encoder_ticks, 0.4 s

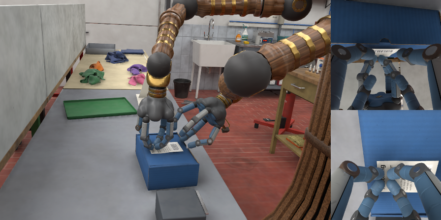R joints 14 89 -116 88 88 -64 -66, 670 31 97, 2 -1 -100, -78 63 -2, 14, tips 0 -18 174, 16 0 175, 0 16 174, -17 0 174. L joints 16 70 -122 122 17 -115 83, 564 23 129, 76 27 -59, -62 57 -54, 65, tips 0 42 179, 42 0 179, 0 -42 179, -41 0 179. Torso joints 414. Base. Camera 782 987 558, -14 -93 -33, -99 13 6
2209,3056,728,3052,3047,1320,1298,14,0,-18,174,16,0,175,0,16,174,-17,0,174,2226,2845,664,3432,2237,743,2996,65,0,42,179,42,0,179,0,-42,179,-41,0,179,414,0,0,2048

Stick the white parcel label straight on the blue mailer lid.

2208,3048,728,3045,3055,1322,1287,16,0,-19,176,17,0,176,0,17,176,-18,0,175,2201,2869,650,3449,2274,732,3043,65,0,42,179,42,0,179,0,-43,179,-42,0,179,411,0,0,2048
